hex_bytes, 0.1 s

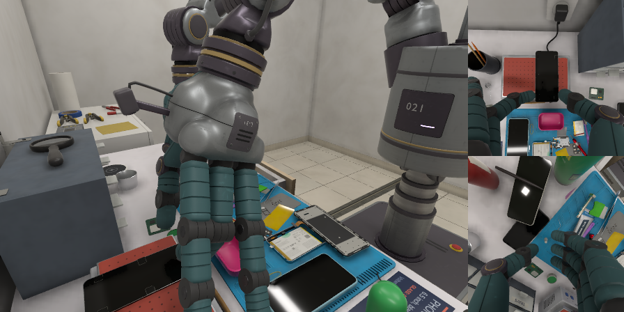R -101 301 600, 1 100 0, 95 -1 -32, 29, tips 0 -33 232, 37 24 234, 0 24 234, -37 24 234. L -91 250 292, -35 92 -17, -52 -4 85, 54, tips 0 45 225, 37 -157 213, 0 -38 221, -37 -157 213. Camera 1135, -1 39 92, 100 2 0

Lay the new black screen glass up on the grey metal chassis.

8017FF800800800800DFE800800800800800800800800800800800800801801800800800800BCC8007E17F380083582B80082F7EF80083582B
